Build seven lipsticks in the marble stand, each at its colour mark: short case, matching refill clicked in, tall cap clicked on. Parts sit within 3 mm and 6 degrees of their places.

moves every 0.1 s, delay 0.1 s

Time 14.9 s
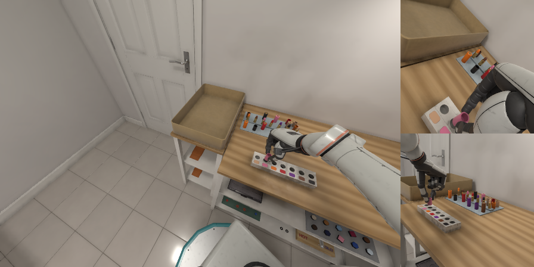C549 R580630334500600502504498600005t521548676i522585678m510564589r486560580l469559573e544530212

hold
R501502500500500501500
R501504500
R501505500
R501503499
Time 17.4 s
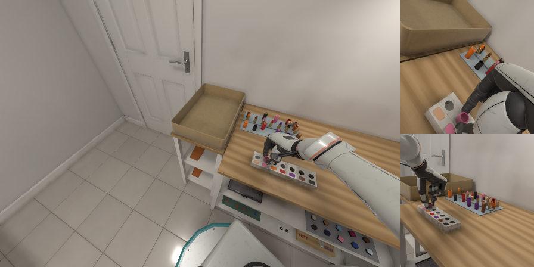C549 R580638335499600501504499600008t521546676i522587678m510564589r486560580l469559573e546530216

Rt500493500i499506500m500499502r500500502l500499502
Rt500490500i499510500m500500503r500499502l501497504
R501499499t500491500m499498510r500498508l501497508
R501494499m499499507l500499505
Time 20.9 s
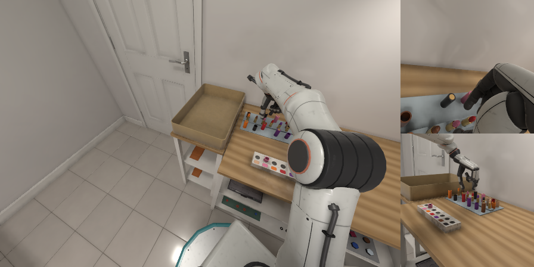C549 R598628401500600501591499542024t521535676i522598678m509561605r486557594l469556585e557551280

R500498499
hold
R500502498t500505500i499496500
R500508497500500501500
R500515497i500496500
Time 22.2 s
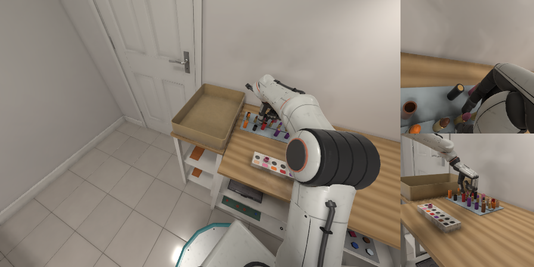C549 R598639401499600500591501542007t522546676i523586678m509561605r486557594l469556585e557553282

Rt500504500i500495500
Rt499500500i500498500
Rt500506498i501493497m500500499r500500498l501500499
Rt501512496i502487495m500500496r500500496l501501496
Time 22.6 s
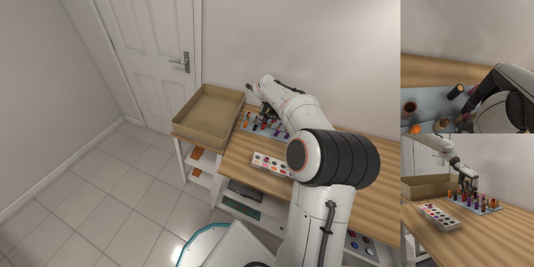C549 R598639401499600500591501542003t522548677i522583679m509561605r486557594l469556585e557553282

Rt502518494i503484494m500499495r500500496
Rm500500495r500500496l501501496
R500496499i503484495m500500495r500500496l501501497
R500490499m500500495r500500496l501501497
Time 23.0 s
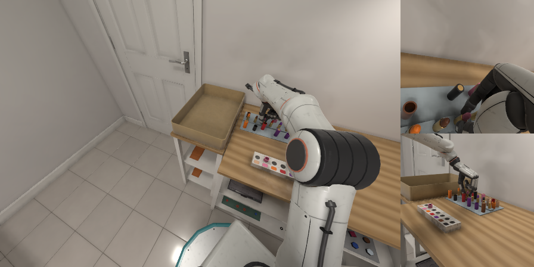C549 R598639401499600500591501542000t522550676i523581678m509561600r486557590l470557580e557553282

R500479497500499500500m500500496r500501496l500501497
R499467495500497500500m500500496r499501496l500500497
R498462491500495500500m500500496r499501496l500500497
R496464484500493500500m500500496r499501496l500501497
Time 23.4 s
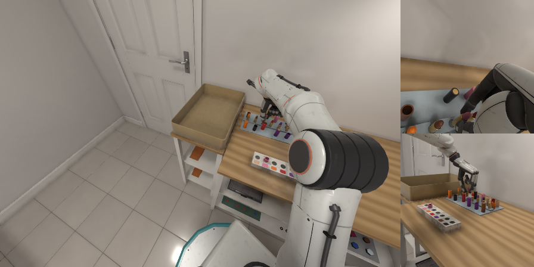C549 R598631400499600500590500543000t522550676i523581678m509562595r486558585l470558576e557550279

R494472475500492500500
R492481466500491500500i502483494m500501497r500502498l500501498
R490491459500490500500
R488499454500490500500m500502498r500502498
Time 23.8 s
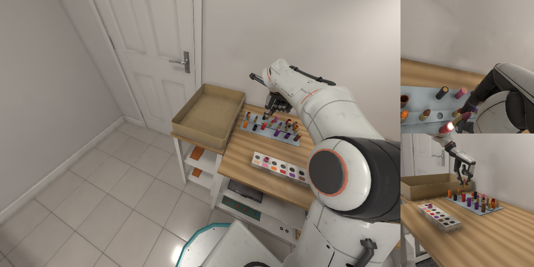C549 R596619392500600500585500552000t522550676i523581678m510562591r486559581l469559574e555541266

R487503451500490500500
R487505449500489500500
R488505449500489501500
R488506449500489501500
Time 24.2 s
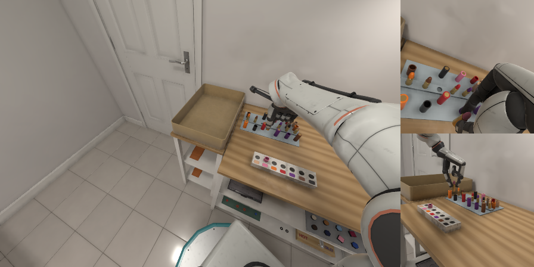C549 R590620370501600502575498567001t522550676i523581678m510564589r486561579l469559572e552532244

R488506450499489500500
R488505451499489500500
R488505453499490501500
R490505460499493501500
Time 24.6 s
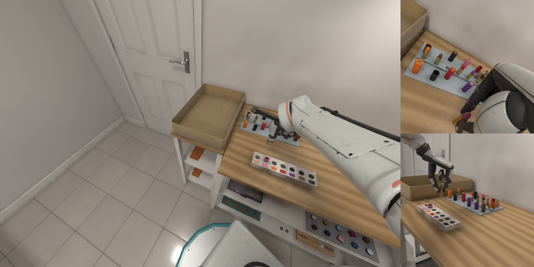C549 R584623349502600503562497578001t522550676i523581678m510564589r486561579l469559572e548529221

R493506469499496501500
R496507482498498501500
R498506492
R500503497
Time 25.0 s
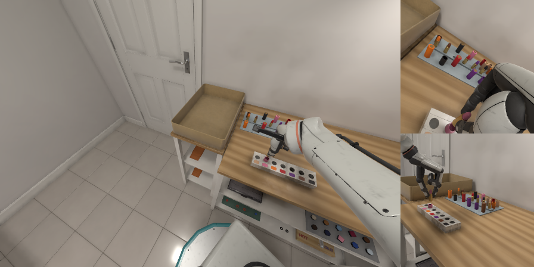C549 R581626336501600503556497583001t522550676i523581678m510564589r486561579l469559572e546531208

hold
hold
hold
R500499500
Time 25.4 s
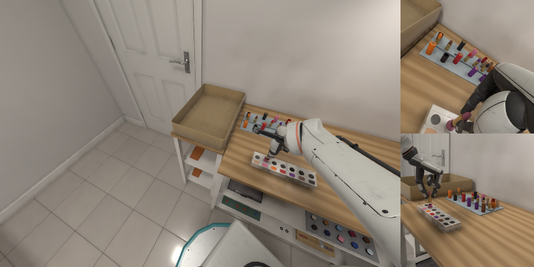C549 R581627335501600501556499583001t522550676i523581678m510564589r486561579l469559572e546531208

hold
R500500500
R501500500
hold
hold
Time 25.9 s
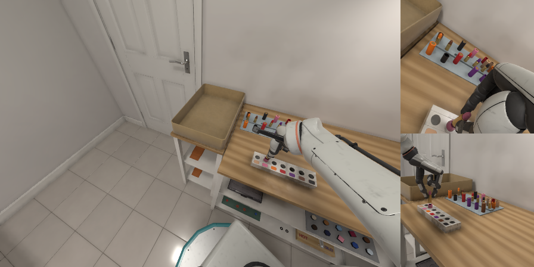C549 R581627335501600501556499583001t522550676i523581678m510564589r486561579l469559572e546531208

hold
R500500499501500499500
R500502498503500498500
R499503497504500498500
R500503497
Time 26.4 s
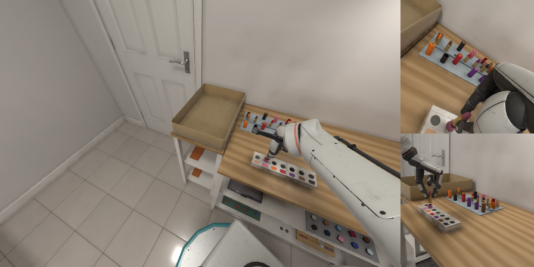C549 R581627335502600503556496583001t522550676i523581678m510564589r486561579l469559572e546531207

R500504498
R501504500
R500504500
R500504499
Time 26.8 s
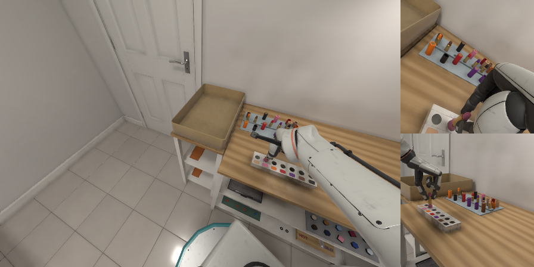C549 R581629335503600505556494583001t522550676i523581678m510564589r486561579l469559572e545531206

R500503499
hold
R501500499
hold
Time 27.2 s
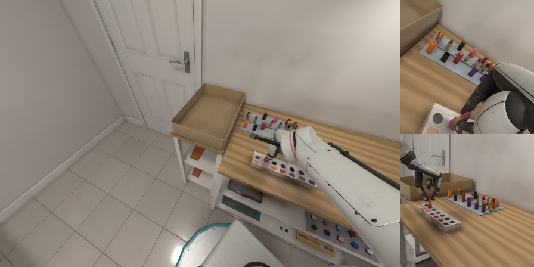C549 R580630335503600505556494583001t522550676i523581678m510564589r486561579l469559572e546531207

hold
hold
R500502500
R500505500t503520494i504479492
R500506499t503521493i504478491
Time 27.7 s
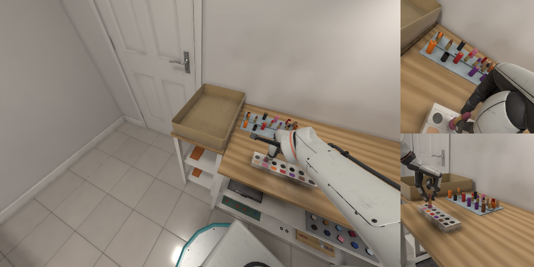C549 R581631335503600505556494583001t522550676i523581678m510564589r486561579l469559572e546531207

R500505499t503522493i504477491
R501505499
R501506499
R500507499
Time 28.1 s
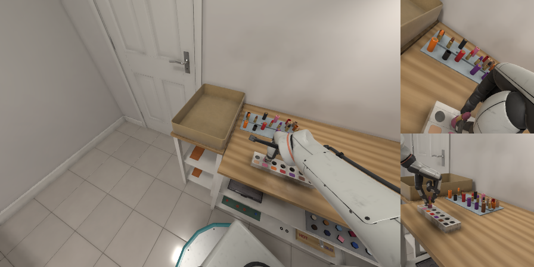C549 R581633335503600505556494583001t522550676i523581678m510564589r486561579l469559572e546531208

R500508499
hold
R501508498
hold
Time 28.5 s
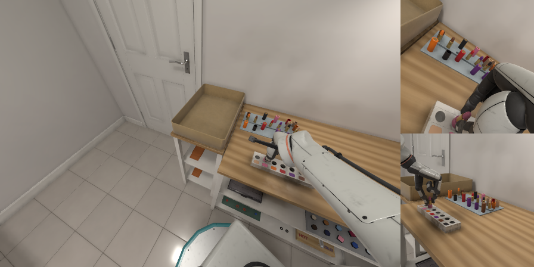C549 R581634335503600506556494583001t522550676i523581678m510564589r486561579l469559572e546531209

hold
R500503499t502516495i503482494
R500499499t501506498i501494498
R500499499t500499500i500501500
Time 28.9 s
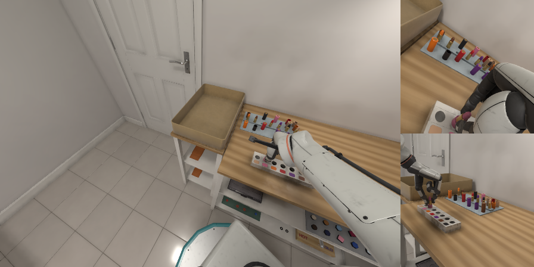C549 R581634335503600505556494583001t522550676i523581678m510564589r486561579l469559572e546531208

Rt500499500
Rt500498500i500501500
Rt500498500i499502500
Rt500494500i499507499m500499502r500499502l500499502
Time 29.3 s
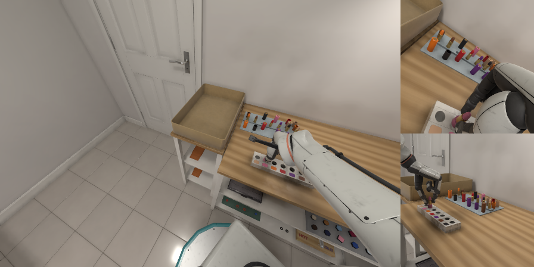C549 R580634335503600505556494583004t522548676i523583678m510564589r486561579l469559572e546531208

Rt500489500i499513499m500500503r500496504l500500504
R501499499t500488500i499513500m499498510r500497508l500498504
Rt500492500m499499506r500499506l501497508
R501500499m499499510r500500504l501498505
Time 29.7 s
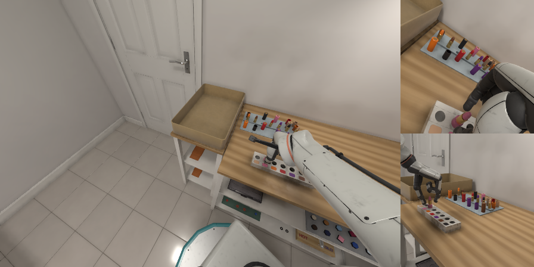C549 R581634334503600505556494583022t522536676i522597678m509562596r486557585l468558576e546531208

Rm500500507r500500503l500500504
Rm500500507r500500503l501500502
Rr500500503l501499504
R501496499r500500503
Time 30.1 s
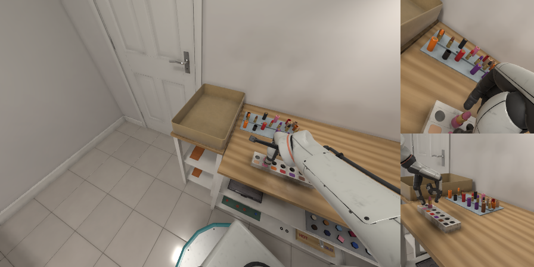C549 R581634334503600505556494583024t521534676i522599678m509561604r486557590l469556582e546531208

R501490499r500500503
R501481500m500500501
R501472501
R507472508500502500500r500500501
